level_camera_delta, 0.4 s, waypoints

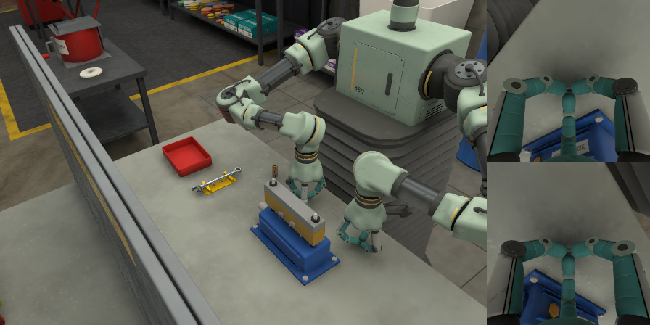R 123 766 820, 0 100 0, 76 0 -65, 8, tips 0 -12 132, 11 6 132, -10 6 132. L 239 766 645, 0 100 1, 40 1 -92, 8, tips 0 13 132, 10 -6 132, -10 -5 132. Base. Camera 777, -4 60 80, 100 7 0

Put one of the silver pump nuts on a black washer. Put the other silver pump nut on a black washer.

R489438490500435500492t500502498i497498497m504498497 L495457498500499500492t500498498i496502497m504502498 B500500500
